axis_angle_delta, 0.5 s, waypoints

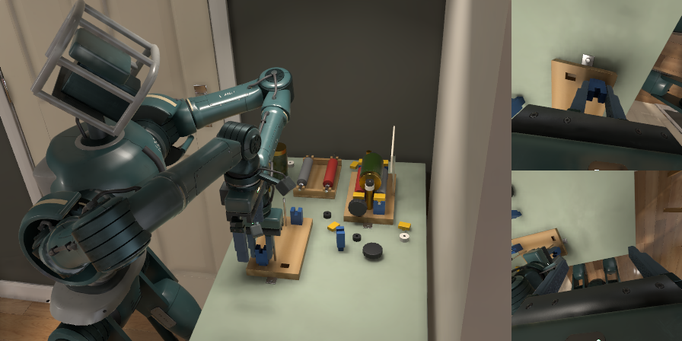R 363 -99 271, 0 0 -100, 0 -100 0, 110. L 321 93 59, 0 1 -100, -100 -1 0, 29. Base. Camera 635 -919 957, -25 81 -53, 97 23 -9

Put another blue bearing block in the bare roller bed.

right position: 0.0 0.0 0.0
left position: 0.0 0.0 -0.8; rotation: -0.04 -0.17 -0.98 0.3; gripper: 0.0
base: 0.0 0.0 0.0
